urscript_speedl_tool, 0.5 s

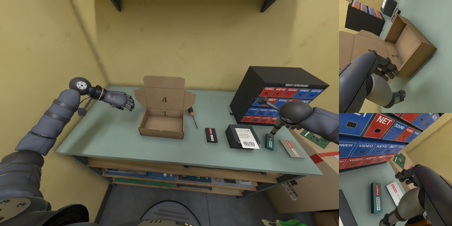R 517 439 316, 16 99 -2, 87 -13 48, 96, tips 15 -8 124, 21 102 125, 4 102 125, -13 103 122, -27 100 105. L -239 431 451, 10 90 42, -99 5 13, 34, tips 15 -23 124, 21 -71 125, 4 -71 125, -12 -71 121, -27 -74 109. Base. Head 7 46. Camera 571, 0 72 70, 100 0 0

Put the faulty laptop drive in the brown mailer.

speedl(in_tool([-0.105, 0.119, 0.049, 0.18, -0.03, 0.69]), a=5) # right
rq_move(1) # right
set_thumb([0.000, 0.000, 0.000]) # right
set_index([0.000, 0.000, 0.000]) # right
set_middle([0.000, 0.000, 0.000]) # right
set_ring([0.000, 0.000, 0.000]) # right
set_little([0.000, 0.000, 0.000]) # right
speedl(in_tool([0.000, 0.000, 0.000, 0.00, 0.00, 0.00]), a=5) # left
rq_move(166) # left
set_thumb([0.000, 0.000, 0.000]) # left
set_index([0.000, 0.000, 0.000]) # left
set_middle([0.000, 0.000, 0.000]) # left
set_ring([0.000, 0.000, 0.000]) # left
set_little([0.000, 0.000, 0.000]) # left
set_base([0.000, 0.000, 0.000])
set_head([0.00, 0.00])
